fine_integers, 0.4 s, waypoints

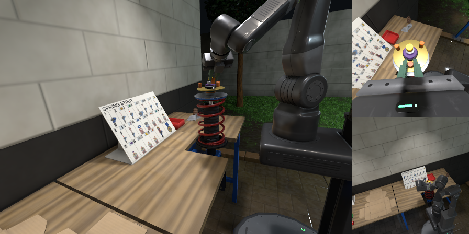R 377 14 354, 35 -61 -71, -86 -51 0, 15. Base. Camera 165 751 418, 47 -83 -30, -88 -47 -8
37682,1404,35395,22553,-12900,9248,1483,0,0,0

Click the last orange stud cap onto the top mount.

37734,1435,33148,22558,-12910,9252,0,-20,1,-2
